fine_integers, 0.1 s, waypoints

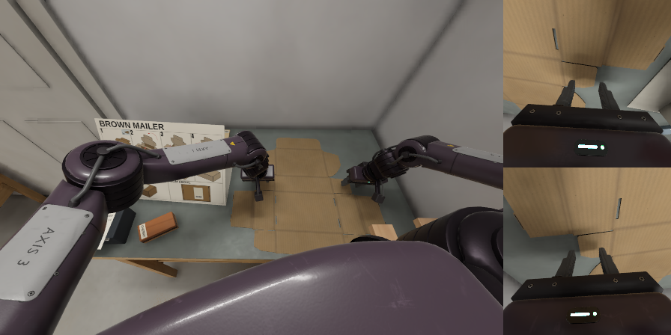R 345 -514 38, 26 -3 -96, 39 92 8, 45. L 481 -194 40, 26 -22 -94, 39 91 -11, 45. Base. Head -20 54. Camera 123 -29 673, 54 -20 -81, -34 -94 0
34471,-51397,3820,5902,28132,406,4497,48060,-19447,3955,5389,27772,-2470,4524,0,0,0,-3511,9482

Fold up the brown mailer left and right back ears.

34527,-51400,3460,5905,28132,411,4497,48006,-19470,3607,5339,27855,-2513,4524,16,-52,2,-3514,9482
